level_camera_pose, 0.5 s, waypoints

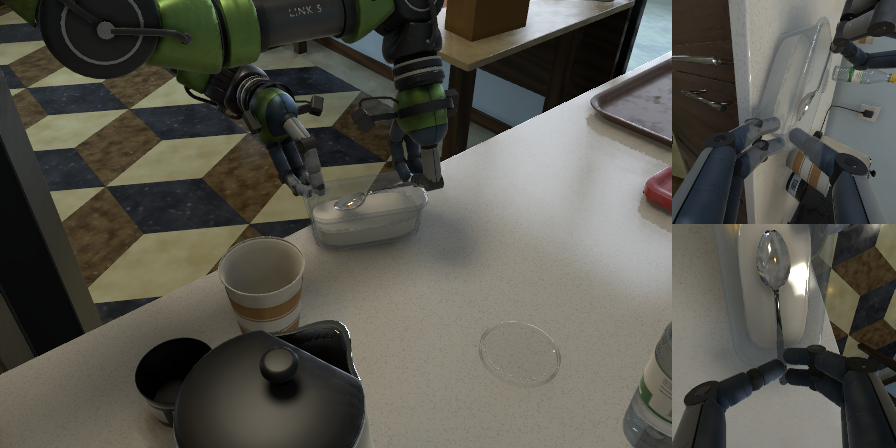R 95 468 670, 1 99 11, -30 -10 95, 0, tips 0 -8 129, 12 8 131, -12 8 130. L -44 476 680, 47 55 -69, 31 -84 -45, 6, tips 0 14 145, 12 -13 146, -12 -5 144. Camera 534, -2 63 78, 100 2 0
R524617417501599511470490595000t500500500i500500500m500500500 L489619420547555431531416455006t500500500i500500500m500500500

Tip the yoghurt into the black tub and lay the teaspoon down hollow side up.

R523615418491599508470490595000t500504497i500497498m500497499 L489619420547555431531416455000t500495498i500503499
